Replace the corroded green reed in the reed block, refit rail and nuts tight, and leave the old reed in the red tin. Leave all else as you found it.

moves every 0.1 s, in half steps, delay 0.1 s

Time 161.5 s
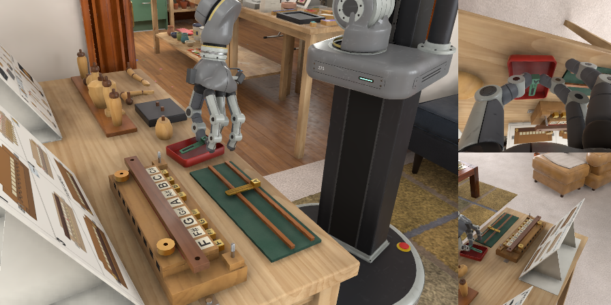C528 R486611472490596475564487425009t500484675i530560678m500517677r470561678e516508582

Re475514473
hold
R504500500
hold
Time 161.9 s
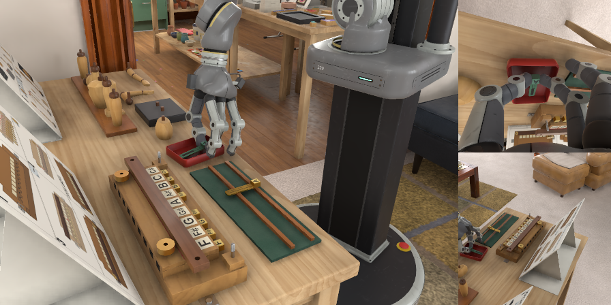C528 R486614472489596476565488425009t500484675i530560678m500517677r470561678e514509581

Rt500497500m500507500
Rt500495500m500511499
Rt500494500m500509498
Rm500511499
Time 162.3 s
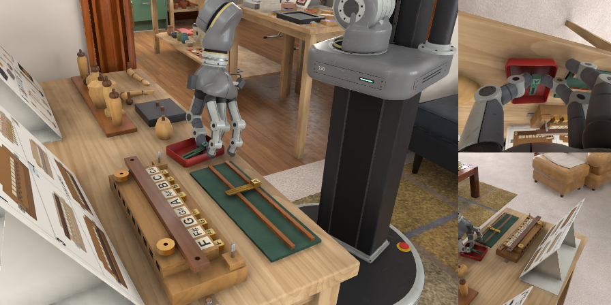C528 R486614471489596476565488425015t500483675i530560678m500521677r470561678e515509582

Rt500501500m500509500
Rm500506502
Rm500498503
Rm500491502
